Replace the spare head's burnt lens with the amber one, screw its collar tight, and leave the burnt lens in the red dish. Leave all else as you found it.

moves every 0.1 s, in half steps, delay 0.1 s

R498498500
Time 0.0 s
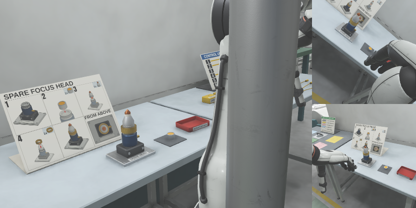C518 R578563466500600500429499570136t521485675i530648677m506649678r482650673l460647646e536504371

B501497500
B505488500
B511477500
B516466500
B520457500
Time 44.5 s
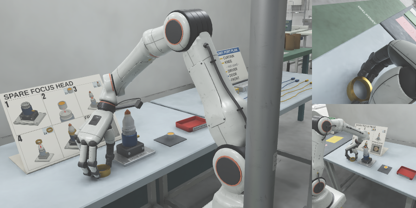C518 R447628493500600500448500415050t522530677i533602678m509601678r486561580l469559572e520515457

hold
Rt500515497i499492498m500493498
Rt501500500i500499500m500499500
Rt500499500i500501500m500501500
Rt500499500i500502500m500501500
R502492498t500499500i500502500m500502500
R502478498t500498500i500502500m500503500
R502456500t500492500i500508500m500509500r500497504l501498504
R502436500t500489500i500510500m500511500r500496505l500498504
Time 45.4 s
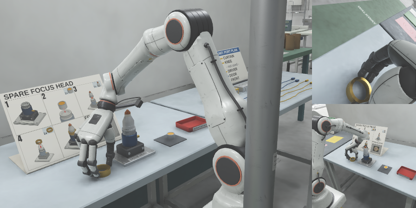C518 R447626493500600500448500415056t522527677i534605678m509604678r486561580l469559572e521515456

R500420500t500492500r500498508l501497508
R500406498t500497500r500499505l500499505
R500398498l500500504
R502394500r500500503l501500502
R506398508498504498500r500500503l501500502
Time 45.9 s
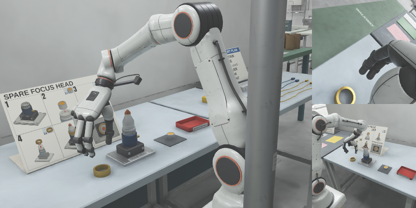C518 R447604493499600500448500414076t521517677i534615678m509615678r486557588l469556580e526511450

R516406520498512498500r500500503l501500502
R527422537500520498500r500500503l500500502
R536442551500528500500
R542464559498534500500r500500502l501499501
R548484562498534500500l501499501
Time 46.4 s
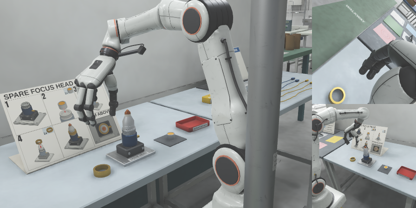C518 R452582500499600500437500422076t521518677i534615678m509615678r486557593l469556584e532509448

R548494562500534498500
R547498564502536498500
R544502561502534500500
R541506556502532500500
R535518545502526498500
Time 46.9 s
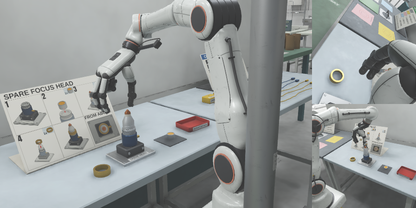C518 R464580518499600499415499447076t521518677i534615678m509615678r486557594l470555585e537508449

R526536530502518498500
R516556518502510498500
R506568508502504500500
R502566500
R500550498
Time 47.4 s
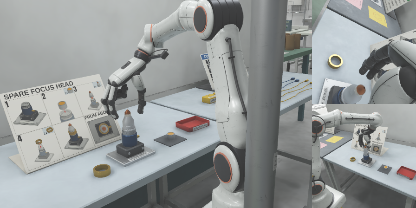C518 R469591526500600499408500461076t521518677i534615678m509615678r486557594l470555585e538509451

R501530496
hold
R502500498502500500500
hold
hold
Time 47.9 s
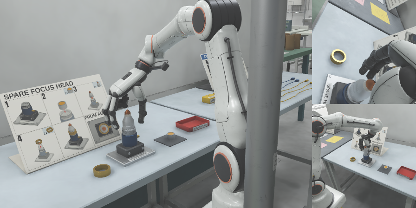C518 R469599526500600500408500461076t521518677i534615678m509615678r486557594l470555585e537509452

Rt500506500i500494500m500494500
Rt500511500i500489500m500489500
Rt500512500i500488500m500488500
Rt500511500i500488500m500488500
Rt500510500i500488500m500488500
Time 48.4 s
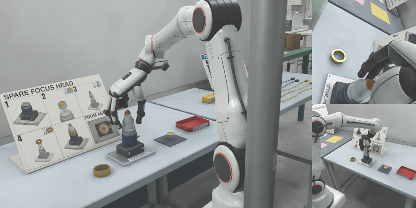C518 R470599526500600500408500461053t522529677i534603678m509603678r486557594l470555585e537509452

Rt500510500i500488500m500488500
Rt500511500i500494500m500494500
Rt500503499i499498499m500499499
Rt501510497i499495498m500496498r500500497l500501497
Rt501516495i499491497m500492496r500500496l501500496
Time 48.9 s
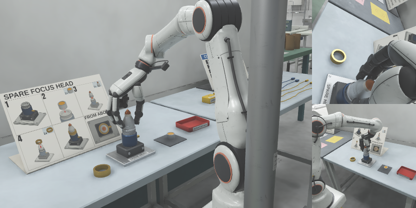C518 R470599526500600500408500461037t521535677i534594678m509594678r486557594l470555585e537509452

R500492498t502519495i499490497m500491496r500500496l501501496
R500480498t502519496i498489498m500490497r500500496l501501496
R497468497t502519495r500500496
R489464493500498500500r500501496l500501497
R472470488500494500500r500501496l500501497
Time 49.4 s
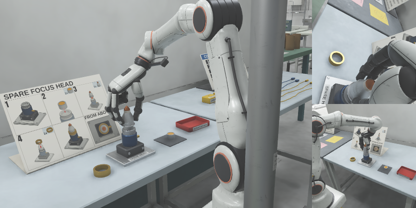C518 R469594525500600500408500461035t522536677i534593679m509593678r486557587l470557578e538509451

R450484478500488500500
R427494469500484500500r499501496l500501497
R410498463500482500500
R404504460500480500500r499501497l500501497
R405514458500480502500
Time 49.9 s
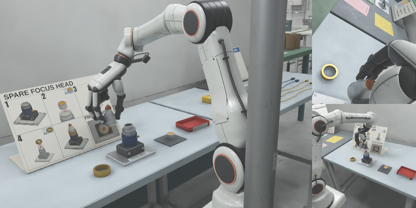C518 R451592518501600500414501449035t522537676i534593679m509593678r486558581l469559574e532510453

R418534465502484502500r500502498
R438558474502488502500
R461580481499492504500
R484594490499496504500
R497596497
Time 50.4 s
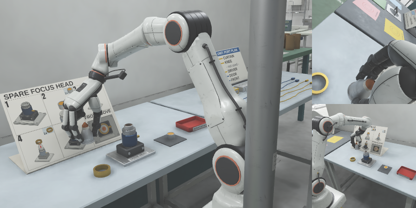C518 R433607510501600500421501438035t522537676i534593679m509593678r486560579l469559572e520516459

R502586500
R504566499
R506546499502500502500
R504526501
hold
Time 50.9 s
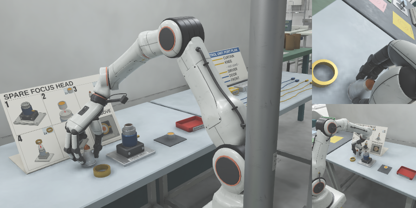C518 R432626510501600500422500438035t522537676i534593679m509593678r486560579l469559572e516520463

hold
hold
hold
Rt501510498i499495498m500495498
R502498498t500499500i500499500m500499500
Ri500501500m500501500
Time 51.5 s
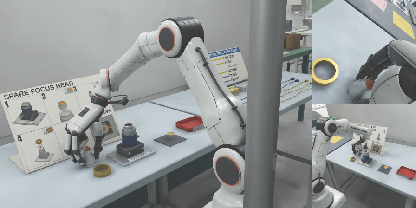C518 R432626510500600500422500438035t522536676i534593679m509593678r486560579l469559572e516520463

R502496500t500499500i500502500m500502500
R502482500t500499500i500503500m500503500
R502466500t500498500i500503500m500503500
R502442498t500492500i500510500m500509500r500500504l501498504
R502426498t500491500i500511500m500511500r500498505l500498505
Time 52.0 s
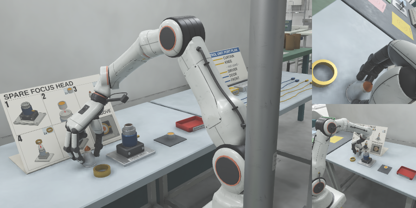C518 R432623510500600500422500438042t521533677i534597679m509596678r486560579l469559572e517519462

R500408500t500495500r500498510l501497505
R504402501i500502500l501498506
R517410506500502500500i500500499r500499506l501499505
R532426513498506500500r500500503l500500505
R556452523498512500500r500500503
